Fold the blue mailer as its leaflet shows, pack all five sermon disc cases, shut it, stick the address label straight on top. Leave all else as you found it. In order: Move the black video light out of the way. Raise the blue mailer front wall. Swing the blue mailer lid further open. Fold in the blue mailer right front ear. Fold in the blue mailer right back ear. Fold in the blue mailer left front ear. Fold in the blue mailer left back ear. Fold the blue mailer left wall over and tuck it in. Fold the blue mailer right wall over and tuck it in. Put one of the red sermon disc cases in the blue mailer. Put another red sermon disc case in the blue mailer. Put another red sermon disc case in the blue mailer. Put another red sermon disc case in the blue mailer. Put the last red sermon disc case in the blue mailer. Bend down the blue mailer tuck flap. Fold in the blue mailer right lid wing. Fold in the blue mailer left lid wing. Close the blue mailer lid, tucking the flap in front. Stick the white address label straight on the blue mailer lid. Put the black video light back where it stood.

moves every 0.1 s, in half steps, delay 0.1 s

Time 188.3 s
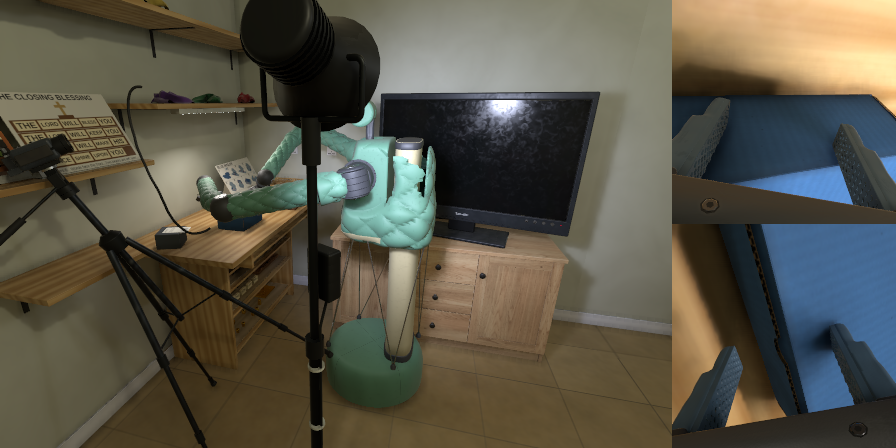C519 R385645724459590511413457524066e462533814 L344651730530591530524462589078e389601602

R502514499
R502510499
R502506499499500498500
R504484499499500492500e496494493
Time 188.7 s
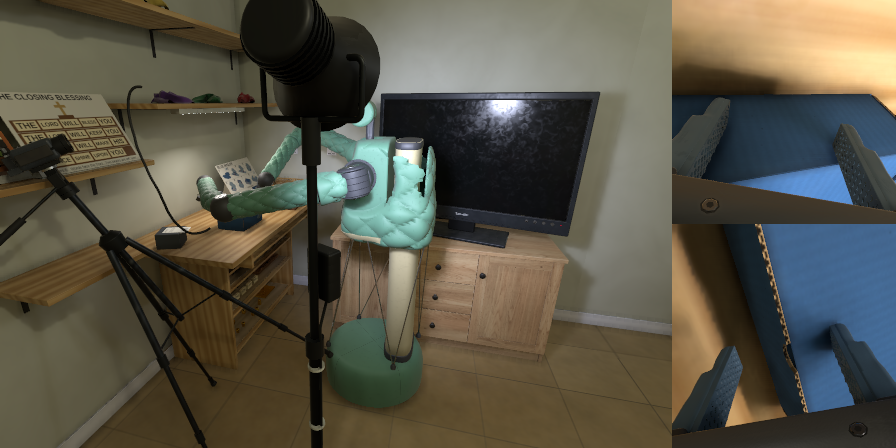C519 R385647724458590512413457524066e461535814 L345651730530591530524462589077e389601602

R504458499497500484500e504478494
R501436497494500483500e512472498
R504434499495500485500
R504454499497500491500
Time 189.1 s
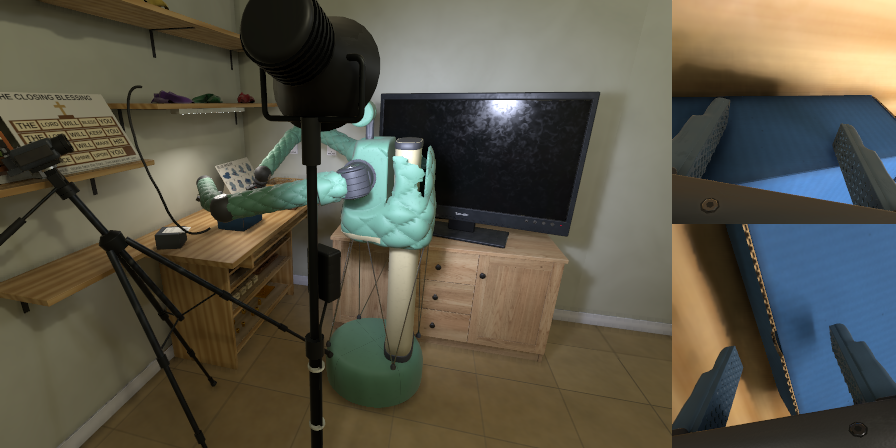C519 R385639724467594509409466525066e463530814 L344652730530591530524462589078e389601602

hold
hold
hold
R489496531485498492500 L487462479
